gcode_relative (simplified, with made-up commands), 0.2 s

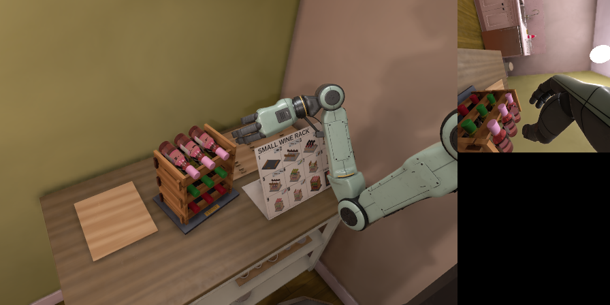R 470 301 409, 57 49 -66, -49 85 20, 50, tips 19 22 148, 30 90 150, 8 91 150, -13 48 79. Base. Camera -182 585 1012, 68 -24 -70, -28 -96 6

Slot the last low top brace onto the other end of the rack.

M2
